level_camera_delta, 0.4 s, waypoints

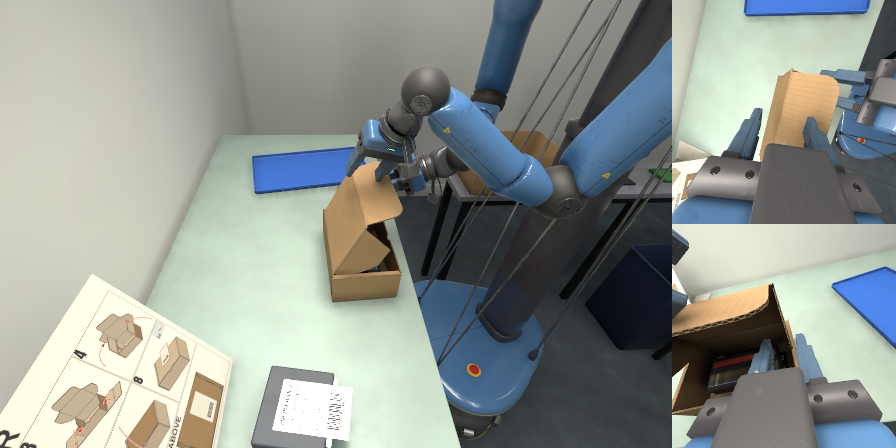R 102 477 693, -91 41 -3, -3 1 100, 33. L 69 377 610, -33 88 35, 94 28 18, 58. Base. Camera 635, 1 65 76, 100 -2 0

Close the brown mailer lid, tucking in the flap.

R509498540510468461511 L500500500500500500501
